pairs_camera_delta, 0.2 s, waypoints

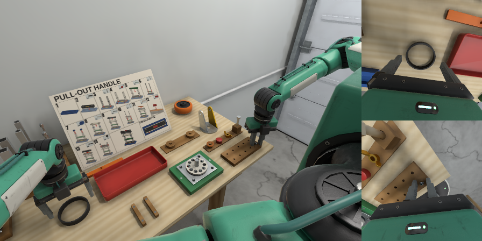R 319 93 845, 3 81 58, 99 -9 8, 25. L -335 251 610, 3 81 58, 80 -37 48, 106. Base. Camera 598, -2 -82 -58

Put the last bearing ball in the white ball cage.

R: position x=+0 y=+0 z=+0 rotation rx=+0.0 ry=-0.4 rz=-0.1 grip=-25 | L: position x=+0 y=+0 z=+0 rotation rx=-0.5 ry=-0.2 rz=+0.0 | base forward=+0 left=-1 turn_left=+0.0
